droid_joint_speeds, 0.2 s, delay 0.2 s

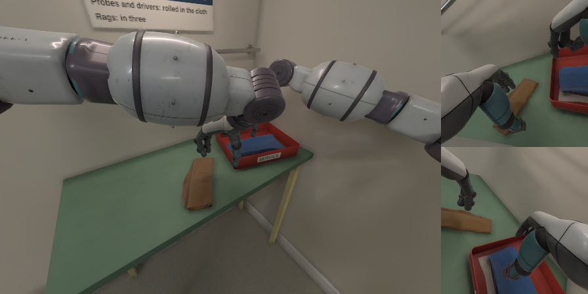R joints 123 59 -77 94 98 -63 -12, 820 -280 129, 0 4 -100, 69 72 3, 60, tips 21 3 153, 22 113 155, 9 54 93. L joints 145 7 -99 105 76 -104 135, 678 -151 126, 7 -4 -100, -76 -64 -3, 89, tips 21 -3 153, 30 -113 155, 6 -113 155. Torso joints 268. Base. Head -17 33. Camera 267 -26 436, 80 -25 -54, -29 -96 0

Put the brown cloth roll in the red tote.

[-0.03, -0.29, 0.01, -0.11, 0.17, -0.12, -0.41, 0.50, 0.000, 0.000, 0.000, 0.000, 0.000, 0.000, 0.000, 0.000, 0.000, 0.12, 0.04, -0.16, 0.11, 0.38, -0.03, 0.49, 0.25, 0.000, 0.000, 0.000, 0.000, 0.000, 0.000, 0.000, 0.000, 0.000, -0.002, 0.000, 0.000, 0.00, 0.00, 0.00]
